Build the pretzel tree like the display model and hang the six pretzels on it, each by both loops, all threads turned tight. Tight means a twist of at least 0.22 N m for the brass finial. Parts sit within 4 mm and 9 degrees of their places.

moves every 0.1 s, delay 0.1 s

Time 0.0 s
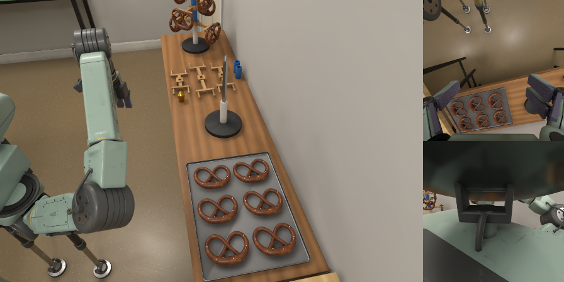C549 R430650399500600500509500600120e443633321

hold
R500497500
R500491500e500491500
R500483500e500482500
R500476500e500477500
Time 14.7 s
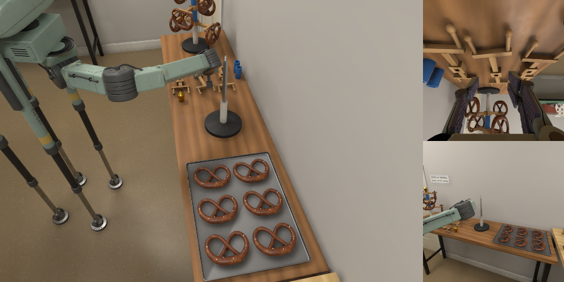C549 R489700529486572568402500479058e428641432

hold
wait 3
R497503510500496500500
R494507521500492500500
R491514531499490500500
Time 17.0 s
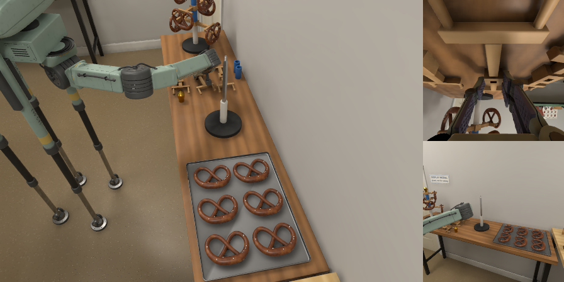C549 R483713548476572565406500465034e437648444

hold
hold
R500489500
R500479499500499500500
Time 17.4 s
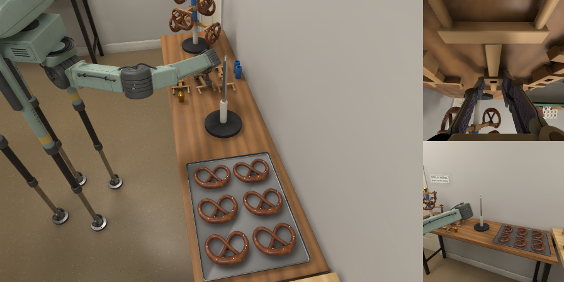C549 R483713548476572565406500465033e437648444

R499474495499497498500
R498474489498493495500
R496475479495487490500
R495475469493481486500
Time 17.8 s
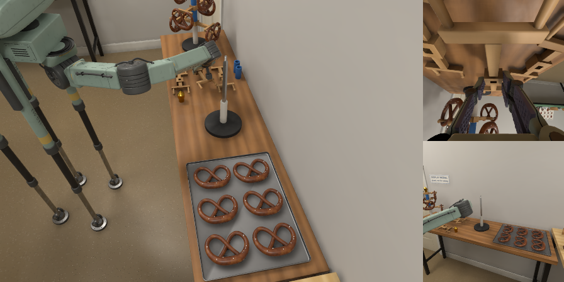C549 R483703545476574563408503461033e435642443

R493473461492476484500e488484489
R492471456492472484500e488492486
R491470451491470484500e489498484
R490471450491469486500e488495486
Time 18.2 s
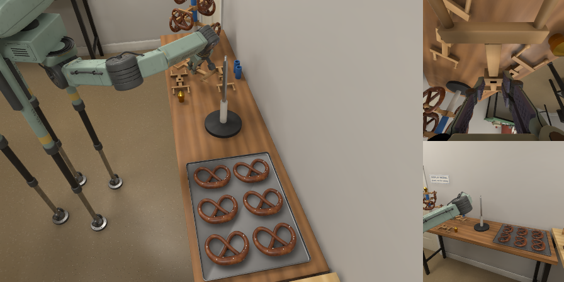C549 R480692530476586546428516432033e430635438

R491472451491468488500e486488489
R491473450491466488500e485484491
R490473451491466489500e484485490
R490475452492466491500
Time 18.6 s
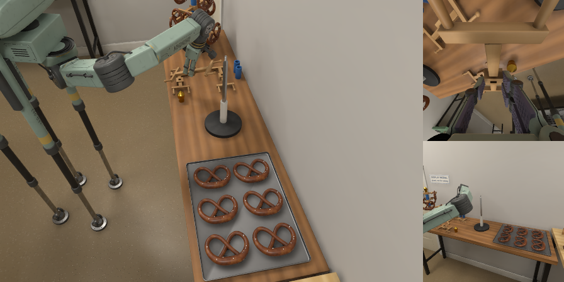C549 R475678506479595521476516404033e422630431

R491475452492465492500
R492476454493466494500
R492476455493466495500
R493476456493465495500
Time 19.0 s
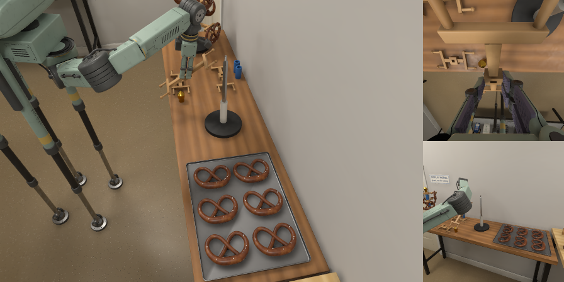C549 R472669489484599503520506402033e416627427

R494477458493465495500e478489488
R495478459493465496500e477490487
R495478459492465496500
R496478462493465497500
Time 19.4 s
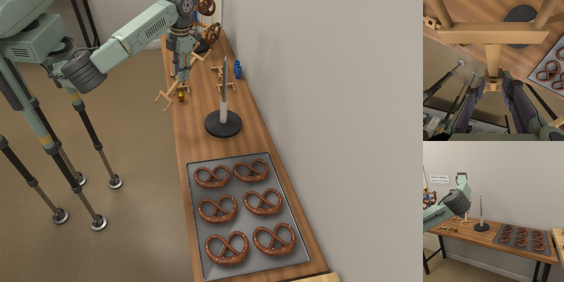C549 R469659471494599487566494425033e407623421

R498479465492466497500
R499478466491466497500
R500479469491466497500e476495490
R501479471490466497500e471491491
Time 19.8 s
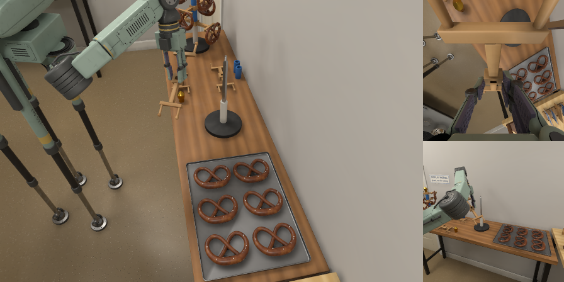C549 R468648453511596476595483474033e395623414

R503478473489467497500e475495492
R504478476488467497500
R506478478486467497500
R508478481484468496500
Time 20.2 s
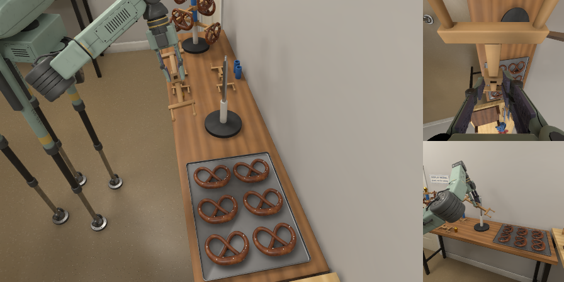C549 R469640443526592470596479518033e388622411

R510478486482470497500
R513478489481470497500
R514479494481474497500
R514481497481477497500
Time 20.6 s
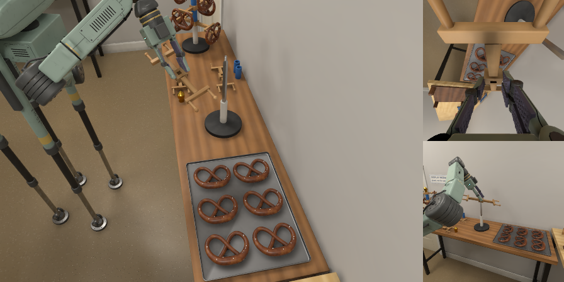C549 R474630436547581464573487567033e382623409

R511486500485484498500
R507491500490491499500e504504499
R503496500495496499500e506507498
hold
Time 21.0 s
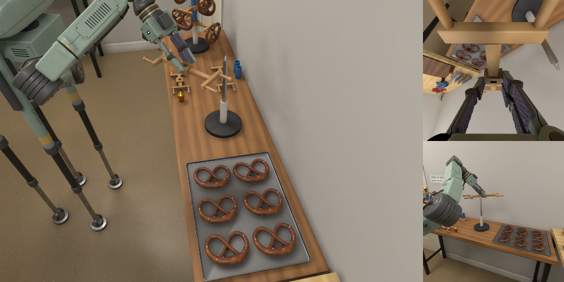C549 R477624436556572460558499581033e382623409

hold
hold
hold
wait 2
R507500507
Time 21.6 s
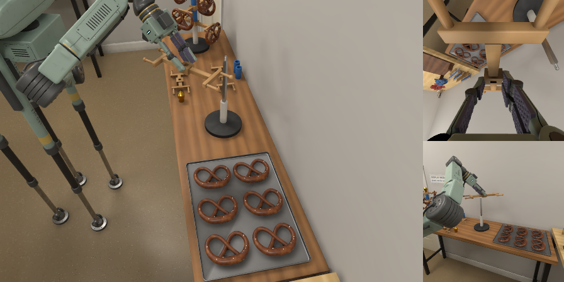C549 R478624436557572460557500582033e383624409

R516502515500501500500
R527503526500502500500
R534504533500503500500
R536504535500503500500
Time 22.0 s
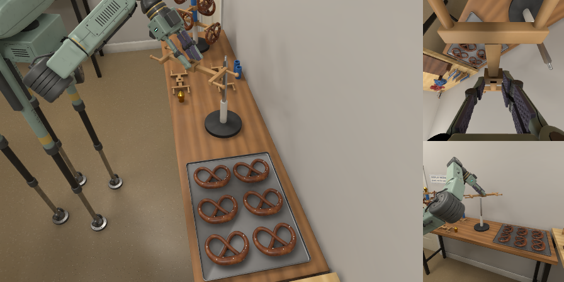C549 R486625444556572459559500581033e394619416

R533504532500502499500
R524502524500501499500
R515501515
R506500506
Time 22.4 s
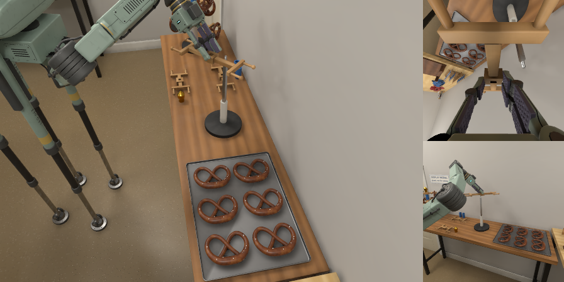C549 R497627455554572457562501579033e403616424

R502500502501500500500
hold
hold
hold
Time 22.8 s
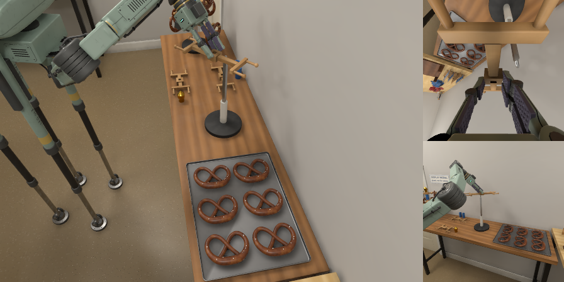C549 R499627457554572457562500579033e405616425

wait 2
R507501508e510502506
R515501516e522507512
R521502523e530510518
R521502522e525507519
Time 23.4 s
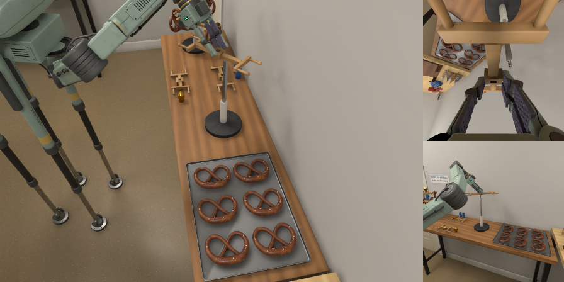C549 R503627461554572457562500579033e409618427

R515505517
R507508508
R502511502500499499500
R500513500
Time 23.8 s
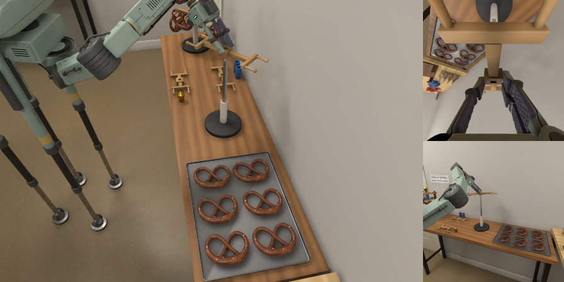C549 R509630467554572457562500579033e417620433

R500514500
R500514500
R500513500
R500511500
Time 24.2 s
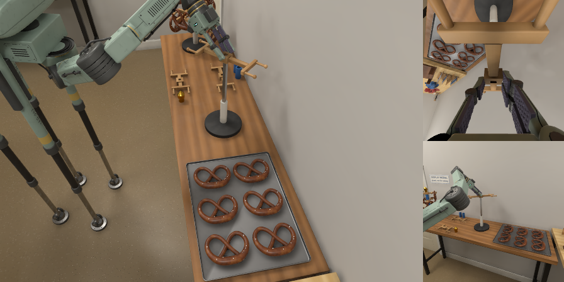C549 R509636467555572458561500579033e417622431

R500506500
hold
hold
R500509500
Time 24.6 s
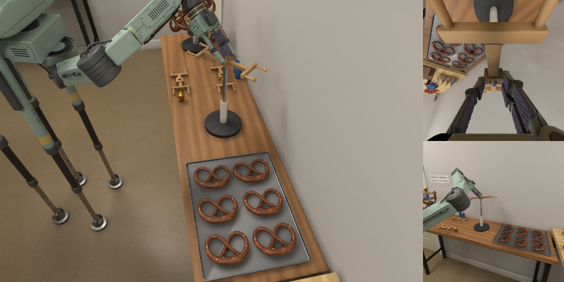C549 R509638467555572458561500579033e417623430

R500520500
R500533500
R500541500e504521490
R500545500
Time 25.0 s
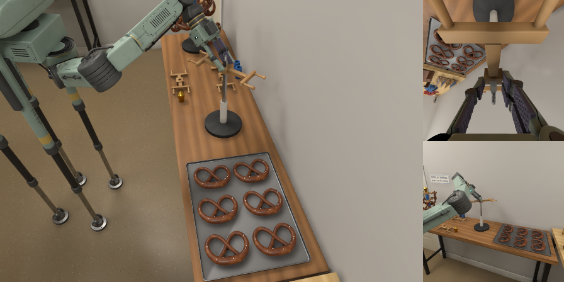C549 R509648467555572457561500579033e417627428

R500547500
R500547500
R500545500
R500539500
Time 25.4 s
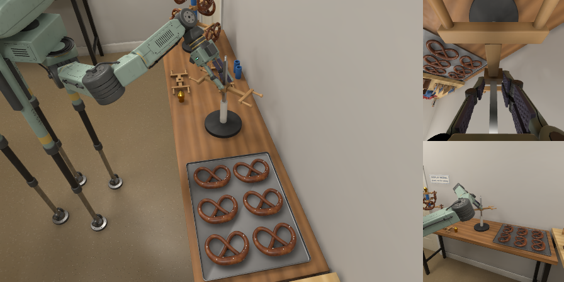C549 R509668467555572457561500579033e418636424

R499530500e503517496
R499521500
R500512500
R500505500
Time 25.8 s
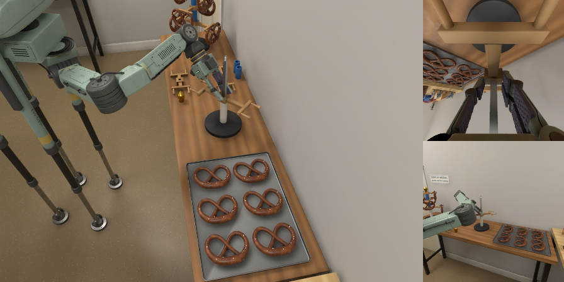C549 R509680467555572458561500579033e419643422

hold
hold
R500500500500500500523
hold
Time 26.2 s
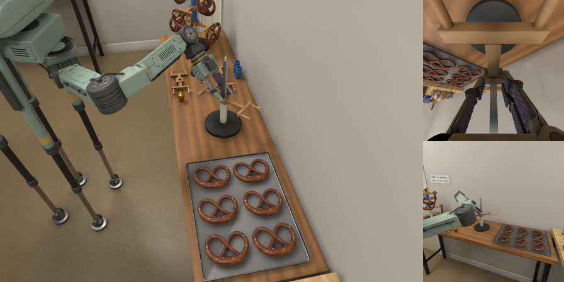C549 R509680467555572458561500579034e419643422

hold
hold
hold
hold
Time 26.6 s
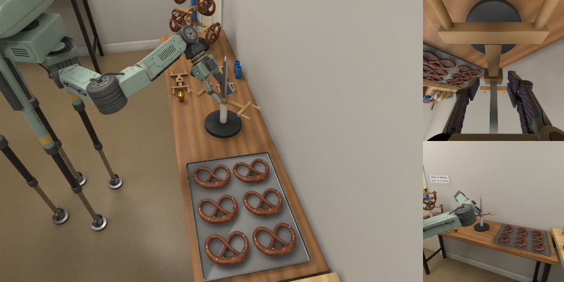C549 R509680467555572458561500579057e419643422

hold
hold
R493494505
R487488510
R482483514
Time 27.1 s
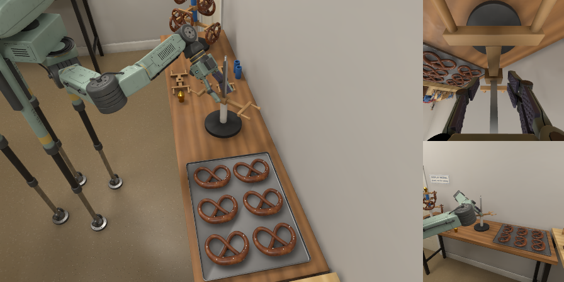C549 R506678469555572458561500579056e419641422

R482484515499500500482
R488489519498496501500
R494494524497493501500
R498499535497490501500
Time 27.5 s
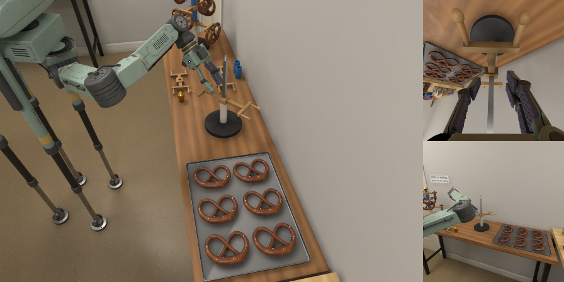C549 R501673475556571458558502581048e419638423

R500502547496488500500e519499521
R501505555496487500500e524501528
R502508559497488500500e525501532
R503510560498489500500e524501535
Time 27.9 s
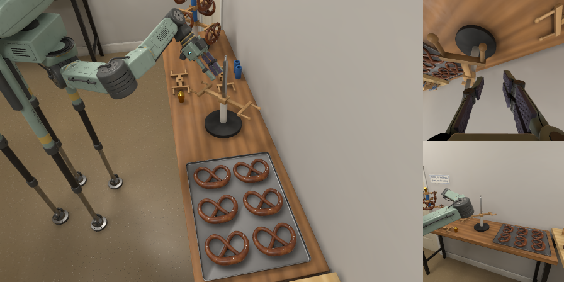C549 R501674495563569465543506590038e426637432

R504511558499490500500e523503536
R505512559500489499500e521505536
R505513558500489499500e519507536
R506514559501489499500e518509537
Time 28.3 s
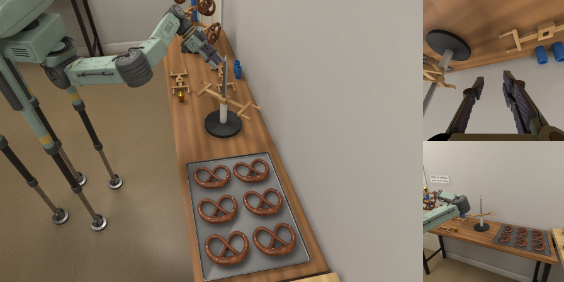C549 R503679520568568473529508595039e436638447

R508515557502490499500e516511536
R509517557503489499500e514513534
R510520556503488499500e512515532
R512520549503489498500e509515525
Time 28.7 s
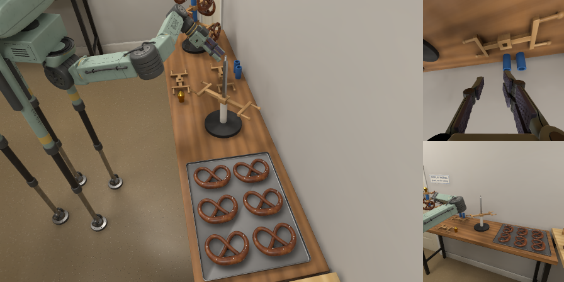C549 R507687548572568487513505599038e445644467

R512519541504490498500e507516520
R510514528504492499500e504512510
R507509517503494499500e502508503
R504504507e501505500
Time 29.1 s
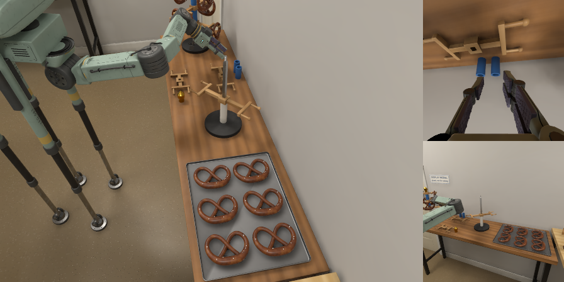C549 R511693561574567498502501600039e447648473

hold
hold
hold
hold
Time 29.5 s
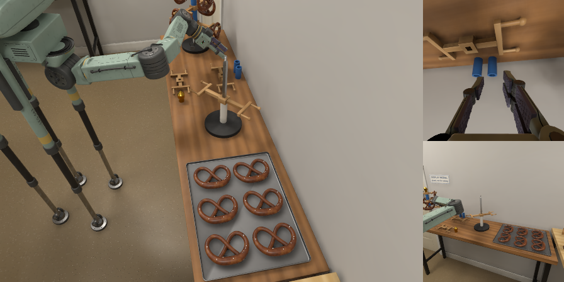C549 R512694562575567500500500600039e447649474

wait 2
R508508499
R517516498
R527524498
R530527499500499500500
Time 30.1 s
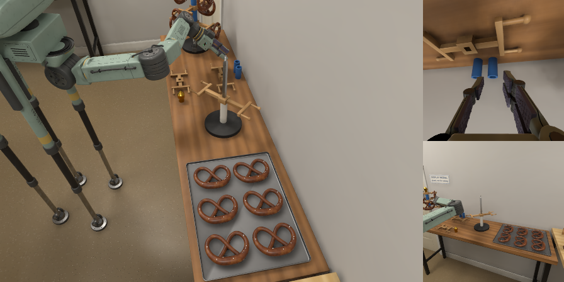C549 R516698561574567500500500600039e448653475

R527526498
R523520498
R516515499
R511510500
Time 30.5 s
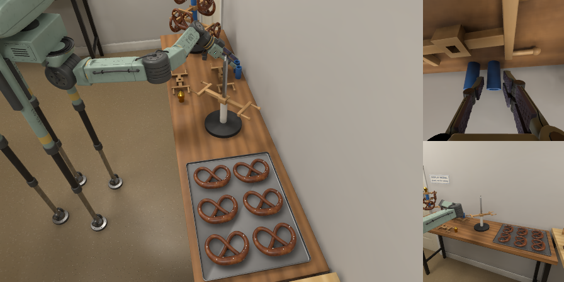C549 R527708561574567500500500600039e449658477

R507506500
hold
R500500500
R499500500500500500486
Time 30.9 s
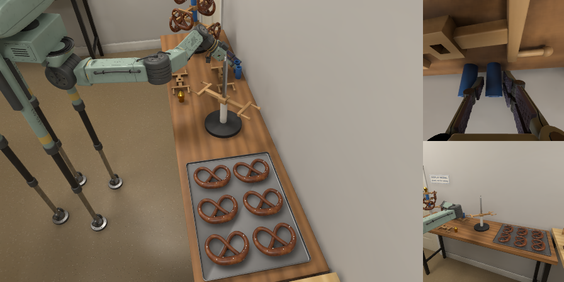C549 R530710561574567500500500600039e449659478

hold
hold
hold
hold
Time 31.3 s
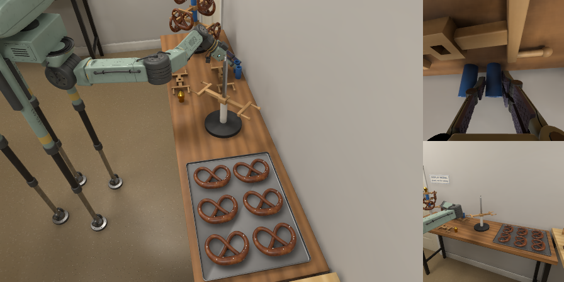C549 R530710561574567500500500600030e449659478

hold
hold
hold
R500489500
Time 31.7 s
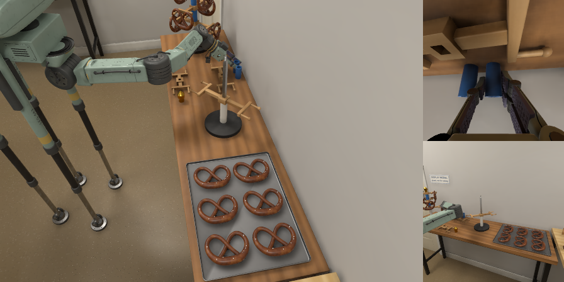C549 R530710561574567500500500600028e449659478

R500478500
R499473498503502502500
R498475496507504504500e499495493
R495475492513507507500
